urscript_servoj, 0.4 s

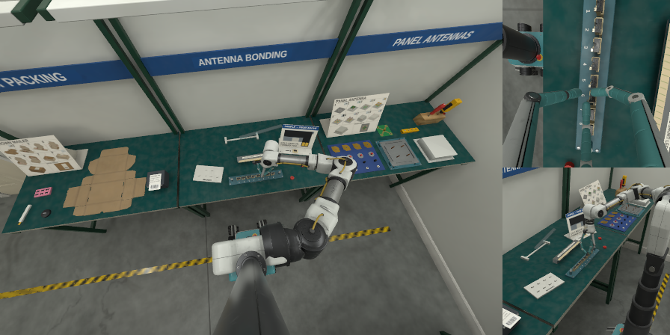R joints 71 50 -96 115 79 -73 92, 465 -159 68, -11 14 -98, 88 -44 -16, 19, tips 0 -16 200, 14 8 200, -14 8 200. Torso joints 458. Base. Camera 39 -18 1160, 41 -6 -91, -16 -99 0
servoj([1.2469, 0.8710, -1.6745, 2.0076, 1.3818, -1.2678, 1.6123])
rq_move(227)
set_thumb([0.000, -0.016, 0.200])
set_index([0.014, 0.008, 0.200])
set_middle([-0.014, 0.008, 0.200])
set_torso([0.458])
set_base([0.000, 0.000, 0.0000])

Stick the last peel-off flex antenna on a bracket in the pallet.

servoj([1.2393, 0.8855, -1.6761, 2.0016, 1.3785, -1.2590, 1.5933])
